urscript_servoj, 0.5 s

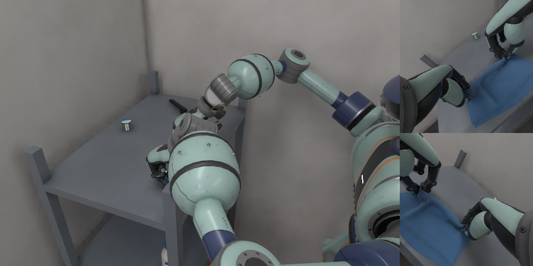R joints 116 24 -99 95 81 -70 63, 593 -19 402, 0 1 -100, 98 21 0, 0, tips 16 45 122, 23 56 125, 4 53 124, -10 43 56. L joints 112 42 -93 105 -100 74 -124, 577 134 404, -1 -3 -100, -98 18 1, 0, tips 16 -44 122, 24 -56 125, 7 -54 124, -10 -43 56. Torso joints 482. Camera 284 659 911, 31 -79 -52, -93 -37 0
servoj([2.0269, 0.4220, -1.7332, 1.6571, 1.4164, -1.2184, 1.0985]) # right
rq_move(255) # right
set_thumb([0.016, 0.045, 0.122]) # right
set_index([0.023, 0.056, 0.125]) # right
set_middle([0.004, 0.053, 0.124]) # right
set_ring([-0.010, 0.043, 0.056]) # right
servoj([1.9599, 0.7407, -1.6218, 1.8341, -1.7518, 1.2904, -2.1608]) # left
rq_move(255) # left
set_thumb([0.016, -0.044, 0.122]) # left
set_index([0.024, -0.056, 0.125]) # left
set_middle([0.007, -0.054, 0.124]) # left
set_ring([-0.010, -0.043, 0.056]) # left
set_torso([0.482])

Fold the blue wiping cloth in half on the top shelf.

servoj([2.0070, 0.4034, -1.7334, 1.5955, 1.4123, -1.2024, 1.0593]) # right
set_thumb([0.019, 0.064, 0.112]) # right
set_index([0.021, 0.043, 0.120]) # right
set_middle([0.005, 0.043, 0.118]) # right
servoj([1.9458, 0.7154, -1.6238, 1.7725, -1.7563, 1.2729, -2.1946]) # left
set_thumb([0.018, -0.065, 0.112]) # left
set_index([0.021, -0.045, 0.120]) # left
set_middle([0.005, -0.045, 0.119]) # left
set_torso([0.483])
